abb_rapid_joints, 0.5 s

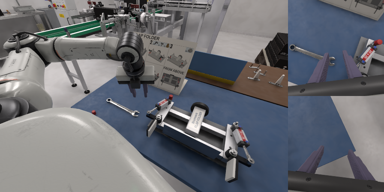R joints 85 80 -74 127 -101 85 63, 436 -349 143, 38 -3 -92, -28 -96 -8, 70. L joints 97 81 -90 133 -106 93 95, 394 373 123, 29 21 -93, 69 -73 5, 40. Torso joints 358. Base. Camera 127 61 483, 50 54 -67, 73 -68 0
T_ROB_R: MoveAbsJ [84.7,80.3,-73.7,126.8,-101.4,85.1,63.2], vmax, fine, tool0;
T_ROB_R: g_MoveTo 70.4;
T_ROB_L: MoveAbsJ [96.5,80.7,-89.7,132.9,-105.7,93.1,94.8], vmax, fine, tool0;
T_ROB_L: g_MoveTo 39.7;
Set_torso [357.7];
Set_base [0.0,0.0,0.0];

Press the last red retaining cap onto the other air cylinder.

T_ROB_R: MoveAbsJ [85.3,80.1,-73.5,126.7,-100.9,85.8,63.1], vmax, fine, tool0;
T_ROB_L: MoveAbsJ [94.3,97.1,-89.2,138.8,-104.5,102.3,114.0], vmax, fine, tool0;
Set_torso [353.7];
